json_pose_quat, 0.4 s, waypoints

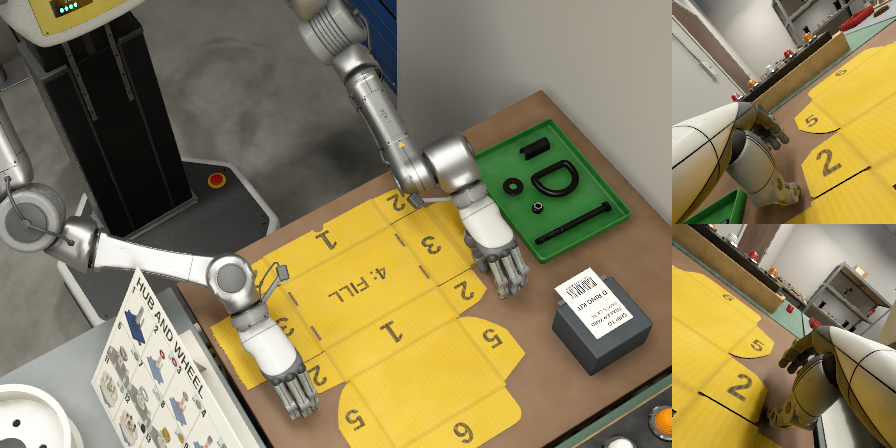R 775 -57 27, 31 -2 -95, 95 -5 31, 58, tips 13 15 134, 25 89 136, 6 89 135, -11 90 131. L 799 344 27, 31 -1 -95, -95 6 -31, 58, tips 13 -14 134, 25 -89 136, 6 -89 135, -11 -89 131. Base. Camera 1428 -325 1646, -46 27 -85, 57 82 -5
{"right": {"position": [0.775, -0.057, 0.027], "rotation": [0.113, 0.718, 0.678, 0.106], "gripper": 0.058, "thumb": [0.013, 0.015, 0.134], "index": [0.025, 0.089, 0.136], "middle": [0.006, 0.089, 0.135], "ring": [-0.011, 0.090, 0.131]}, "left": {"position": [0.799, 0.344, 0.027], "rotation": [0.111, -0.676, 0.719, -0.113], "gripper": 0.058, "thumb": [0.013, -0.014, 0.134], "index": [0.025, -0.089, 0.136], "middle": [0.006, -0.089, 0.135], "ring": [-0.011, -0.089, 0.131]}, "base": [0.000, 0.000, 0.000]}

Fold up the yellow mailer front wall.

{"right": {"position": [0.765, -0.053, 0.025], "gripper": 0.060, "thumb": [0.013, 0.012, 0.135]}, "left": {"position": [0.788, 0.344, 0.025], "rotation": [0.110, -0.677, 0.719, -0.113], "gripper": 0.060, "thumb": [0.012, -0.013, 0.134]}}
